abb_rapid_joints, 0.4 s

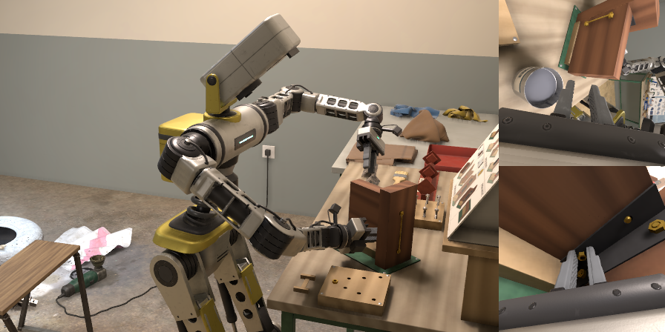R joints 63 8 -109 89 -40 -41 -126, 453 181 892, 62 77 -15, 49 -23 84, 16. L joints 98 102 -104 97 138 -78 -24, 336 405 1007, 21 -74 -64, -29 -67 68, 24. Torso joints 426. Base. Camera 880 -1400 1667, -45 83 -33, 88 47 0
T_ROB_R: MoveAbsJ [62.8,7.6,-109.5,88.8,-40.1,-41.0,-126.0], vmax, fine, tool0;
T_ROB_R: g_MoveTo 16.0;
T_ROB_L: MoveAbsJ [98.2,101.9,-103.8,97.2,138.1,-77.8,-24.2], vmax, fine, tool0;
T_ROB_L: g_MoveTo 24.0;
Set_torso [425.6];
Set_base [0.0,0.0,0.0];

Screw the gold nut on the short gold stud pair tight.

T_ROB_R: MoveAbsJ [63.1,5.1,-114.5,85.6,-48.4,-48.1,-136.4], vmax, fine, tool0;
T_ROB_R: g_MoveTo 9.0;
